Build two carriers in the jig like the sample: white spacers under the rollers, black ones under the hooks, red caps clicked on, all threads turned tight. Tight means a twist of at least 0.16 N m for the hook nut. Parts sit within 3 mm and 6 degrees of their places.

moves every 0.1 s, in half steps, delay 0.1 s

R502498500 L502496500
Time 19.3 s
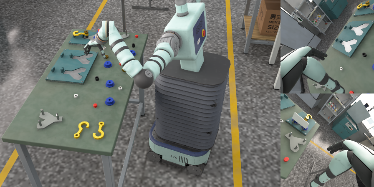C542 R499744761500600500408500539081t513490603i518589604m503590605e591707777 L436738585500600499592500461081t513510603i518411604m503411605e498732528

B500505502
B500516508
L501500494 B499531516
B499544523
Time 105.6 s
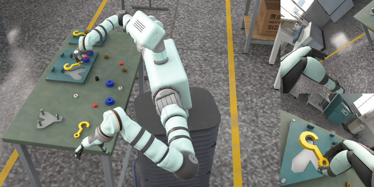C542 R400783635501600500440501580022t512520605i517555606m503555605e468730667 L451738426500600500599500513081t513510603i518411604m503411605e534732408

R453498625502542500500
R453500623502536500500
R458508617502530502500
R461514608502524502500
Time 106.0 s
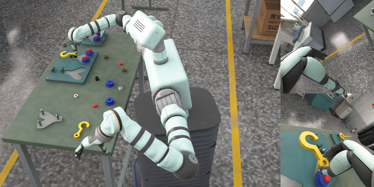C542 R390784661501600500467501594022t512520605i517555606m503555605e468731667 L451738426500600500599500513081t513510603i518411604m503411605e534732409

R471520581502516502500
R486526546502510502500
R495520522
R499506508502502500500
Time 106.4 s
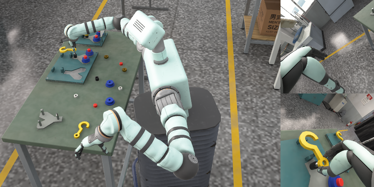C542 R384789676500600499478501598022t512520605i517555606m503555605e464736665 L451738426501600500599500513081t513510603i518411604m503411605e534732409

hold
Ri500489497m500497500
R502498498
R504500501499500508500
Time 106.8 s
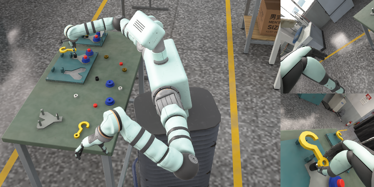C542 R384789677500600500478500598022t512521605i518555606m503555605e463737665 L451738426501600500599500513081t513510603i518411604m503411605e534732409

R504502501494500515500
R504506501494500513500
R504510501
R502514500
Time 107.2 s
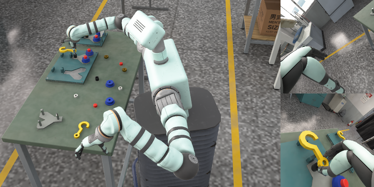C542 R384791677492600497478501598022t512521605i518556606m503555606e466736666 L452738426500600500599500513081t513510603i518411604m503411605e534732409

R500516500
R502518500
R504520501t502514496i500490497
R504514501t501506499i500495499m500499499
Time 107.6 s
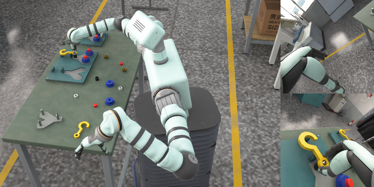C542 R384795677492600497478501598022t512521605i518556606m503555606e466738666 L451738426501600500599499513081t513510603i518411604m503411605e534732409

R502504500t500499500i499500500m500501500
R500500500t500499500i499501500
Rt500499500i500502500m500502500
Rt500498500i500502500m500503500
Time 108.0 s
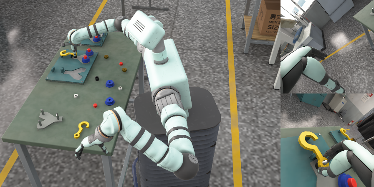C542 R384797677492600497478501598026t512519605i517557606m503557606e466739666 L451738426501600500599500513081t513510603i518411604m503411605e534732409

Rt500496500i500504500m500504500
Rt501494500i500507500m500507500
Rt501497500i500506499
Ri500503499
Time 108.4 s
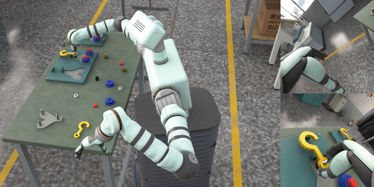C542 R384797677492600497478501598036t512514605i518563606m503562606e466739666 L451738426501600500599500513081t513510603i518411604m503411605e534732409

Rm500501500
R502482498
R502462498
R501446478500498500500t500494500i500506500m500506500
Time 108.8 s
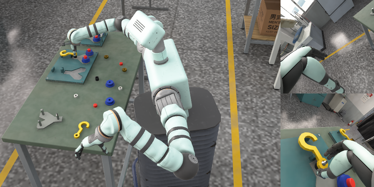C542 R384795677492600497478501598038t512514605i518564605m503565606e466738666 L451738426501600500599499513081t513510603i518411604m503411605e534732409

R497436447500496500500t500489500i500512500m500511500
R493448416500492500500t500484500i500516500m500516500
R491472390500488498500t500487500i500513500m500513500
R489488377500484498500
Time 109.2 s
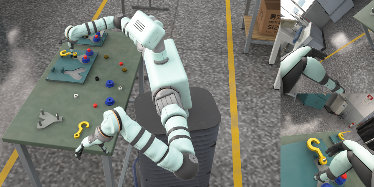C542 R383784663492600497474501597064t512501605i518578605m503578606e465734665 L452738426501600499599500513081t513510603i518411604m503411605e534732409

R487496377500480498500
R489498375500476498500
R491496376500472498500
R491496378500468498500
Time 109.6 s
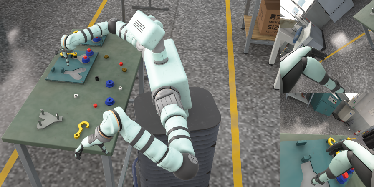C542 R380783635494600497458500591074t512496605i518583605m503583606e456738659 L451738426501600499599499513081t513510603i518411604m503411605e534732409

R489496377500468498500
R489498375500468498500
R489498375500466498500
R489496377500466498500
